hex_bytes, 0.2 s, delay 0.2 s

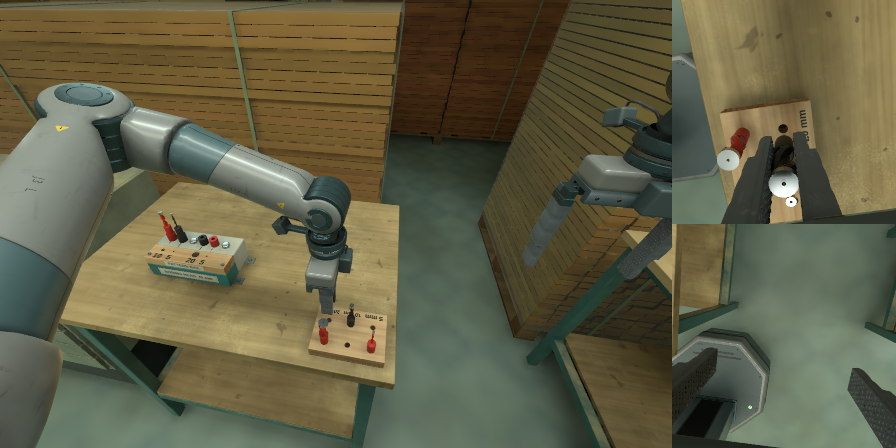R 376 324 296, 0 100 0, 98 0 -18, 128. L -17 511 351, 0 100 1, 18 -1 98, 19. Base. Camera 603, 0 64 77, 100 0 0

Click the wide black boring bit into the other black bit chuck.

7FE805800800800800000A038C0710800800800FF0800800800
